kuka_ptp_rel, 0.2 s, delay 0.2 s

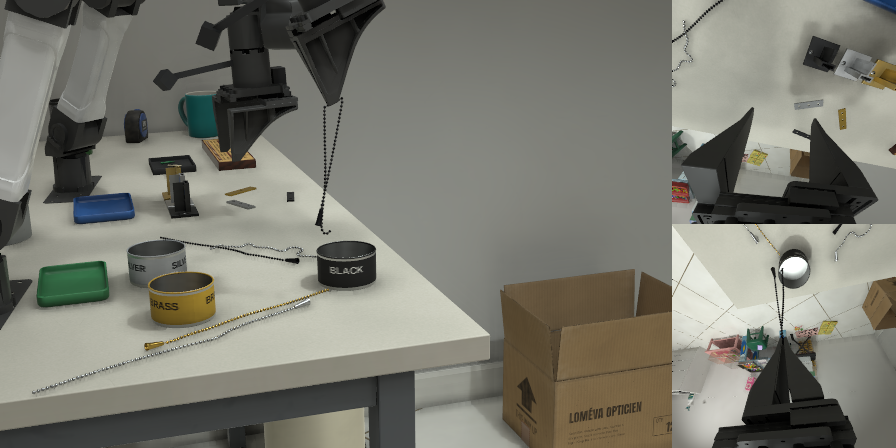R joints 0 20 57 78 91 -7, 459 -306 226, 42 -2 -91, -11 99 -7, 2. L joints 37 27 74 77 92 51, 339 54 103, 4 1 -100, -24 97 0, 75. Camera 371 -1332 363, 9 96 -27, 99 -10 -3

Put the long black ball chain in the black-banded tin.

R: PTP_REL {A1 0.53, A2 1.09, A3 -1.56, A4 -0.03, A5 0.00, A6 2.06}
R: GRIP(1.5)
